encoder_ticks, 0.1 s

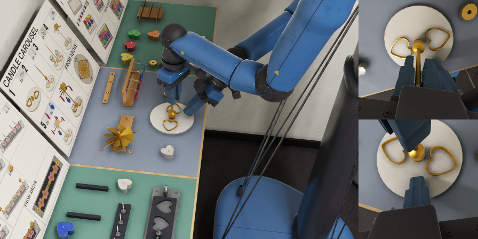R joints -40 -18 90 -17 -36 26, 370 -23 846, 57 25 -78, 41 -91 0, 0. L joints -33 8 85 0 -94 2, 419 -4 913, -1 0 -100, -51 -86 0, 15. Torso joints 845. Base. Camera 296 1131 1954, 6 -71 -70, -99 -12 3
1595,1840,3077,1855,1642,2344,0,1675,2139,3018,2049,979,2070,15,845,0,0,2048

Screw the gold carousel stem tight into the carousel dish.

1596,1842,3071,1857,1642,2342,0,1677,2140,3017,2052,981,2358,15,845,0,0,2048
